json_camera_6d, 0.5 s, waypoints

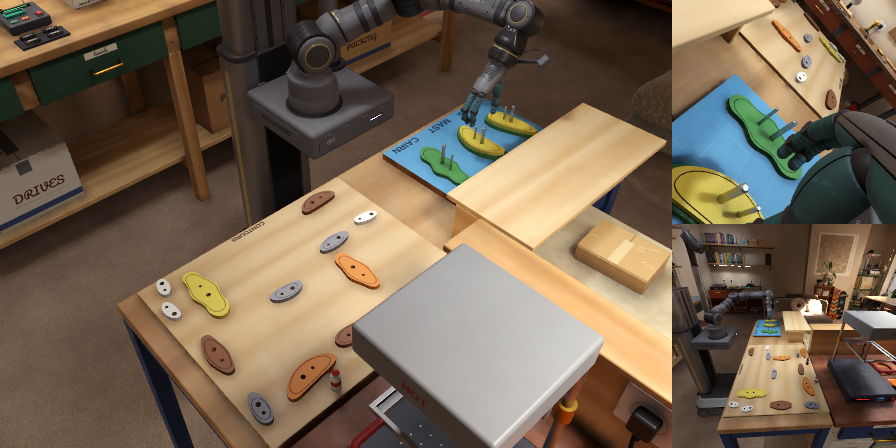R 323 -240 1416, 2 73 69, -79 43 -43, 58, tips 13 4 105, 18 75 105, 3 74 105. Base. Camera 916, -2 -73 -69
{"arm": {"position": [0.323, -0.240, 1.416], "rotation": [0.607, 0.535, -0.588, -0.794, 0.431, -0.428], "gripper": 0.058, "thumb": [0.013, 0.004, 0.105], "index": [0.018, 0.075, 0.105], "middle": [0.003, 0.074, 0.105]}, "base": [0.000, 0.000, 0.000]}

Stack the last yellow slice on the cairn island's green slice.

{"arm": {"position": [0.323, -0.241, 1.416], "rotation": [0.608, 0.535, -0.587, -0.794, 0.431, -0.428], "gripper": 0.059, "thumb": [0.013, 0.004, 0.105], "index": [0.018, 0.075, 0.105], "middle": [0.003, 0.075, 0.106]}, "base": [0.002, -0.010, 0.000]}
